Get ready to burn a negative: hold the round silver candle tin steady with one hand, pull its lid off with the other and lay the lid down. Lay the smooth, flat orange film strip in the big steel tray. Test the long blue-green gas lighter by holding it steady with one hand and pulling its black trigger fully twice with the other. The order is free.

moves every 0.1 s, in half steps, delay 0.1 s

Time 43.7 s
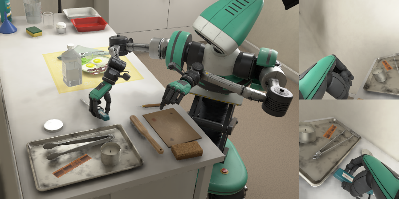C532 R466720564512598483418500442021t517527625i526563625m507562625r490543556l478542551e476688671 L527686534453574451534566567000t521456580i518453624m506456575r490459566l478461560e636676539

R502530501
R500516500
hold
hold
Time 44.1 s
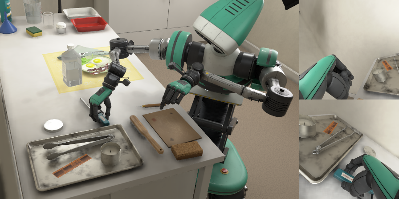C532 R466726565511598483418500442021t518526625i526563625m508562625r490543556l478542551e477692672 L527685534453574451534566567000t521456580i518452625m506456575r490459566l478461560e636675539

hold
Rt502522493i498491497m498489495
Rt501500500i500499500m500499500
Rt500499500i500501500m500501500
Rt500499500i500502500m500502500
Rt500500499i500502500m500502500
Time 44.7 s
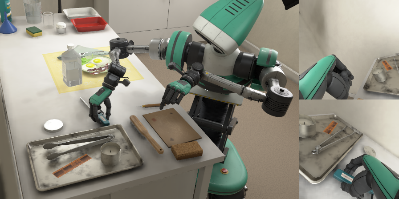C532 R466726565512598483418500442026t518523625i526564625m509564625r490543556l478542551e477692672 L527686534453574451534566567000t521456580i518452625m506456575r490459566l478461560e636675539

Rt500499500i500503500m500502500
Rt499494499i499508500m500508500r500498504l500499503
Rt498491500i498512500m499513500r500499503
Rt498491500i498512500m498513500r500498507l501498506
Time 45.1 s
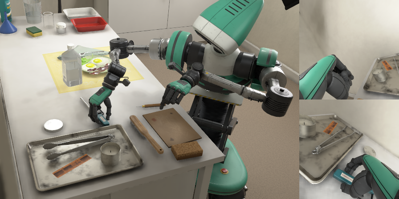C532 R466726565512598483418500442035t518520624i526570625m508570625r490542558l478541552e477692672 L527685534453574451534566567000t521456580i518452625m506456575r490459566l478461560e636675539

Rt498495500r500500504
Rr500500504l500500503
Rr500500502l500500502
Rr500500502
hold
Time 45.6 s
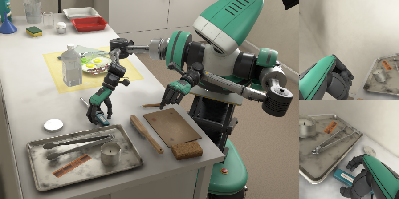C532 R466726565512598483418500442052t515513624i524580625m507580625r490541564l478539558e477692672 L527685534453574451534566567000t521456580i518452625m506456575r490459566l478461560e636675539

R502478501r500499501l501500501
R502440501r500499501
R508410509
R519404521r500500501
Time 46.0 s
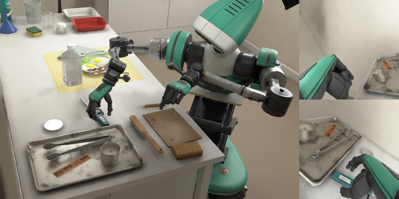C532 R466718565512598483418500442052t515513624i524580625m507580625r490540565l479539559e477690672 L527686534453574451534566567000t521456580i518452625m506456575r490459566l478461560e636675539

R533412535498500499500
R543420546
R536442541
R519472524
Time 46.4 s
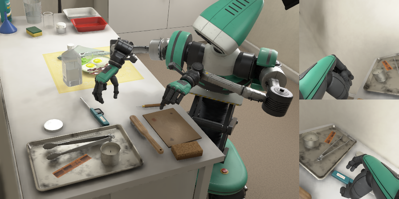C532 R473701572512598482418499443052t515513624i524580625m507580625r490540566l479539559e477692671 L527686534453574451534566567000t521456580i518452625m506456575r490459566l478461560e636675539

R505492507
R500500500
hold
hold
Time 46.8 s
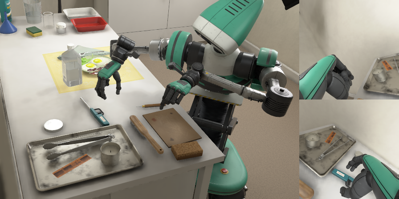C532 R474699574512598482418500443052t515513624i524580625m507580625r490540566l479539559e477693671 L527686534453574451534566567000t521456580i518452625m506456575r490459566l478461560e636675539

hold
hold
hold
hold
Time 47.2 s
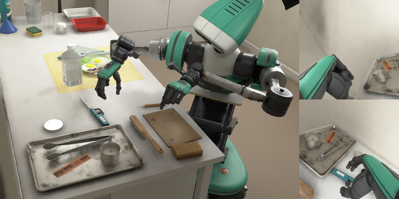C532 R474699574512598482418500442052t515513624i524580625m507580625r490540566l479539559e477693671 L527685534453574451534566567000t521456580i518452625m506456575r490459566l478461560e636675539

hold
hold
hold
hold
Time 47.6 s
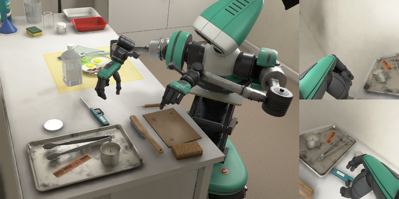C532 R474699574512598482418500442052t515513624i524580625m507580625r490540566l479539559e477693671 L527685534453574451534566567000t521456580i518452625m506456575r490459566l478461560e636675539

done
